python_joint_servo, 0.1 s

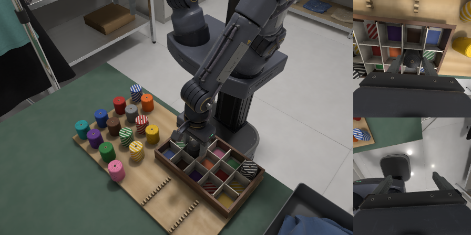R joints -10 -13 -13 121 -24 73 5, 281 -301 261, 0 0 -100, 0 -100 0, 110. L joints 1 33 -11 106 -22 40 11, 447 277 73, 0 0 -100, 8 -100 0, 57. Torso joints 501. Base. Camera 806 611 780, -43 -49 -76, -75 66 -1
right.servo_j([-0.176, -0.234, -0.221, 2.110, -0.420, 1.272, 0.089])
right.gripper.move(0.110)
left.servo_j([0.013, 0.585, -0.193, 1.846, -0.379, 0.691, 0.199])
left.gripper.move(0.057)
torso.move(0.501)
base.move(0.000, 0.000, 0.000)

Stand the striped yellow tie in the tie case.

left.servo_j([-0.005, 0.552, -0.187, 1.832, -0.371, 0.742, 0.201])
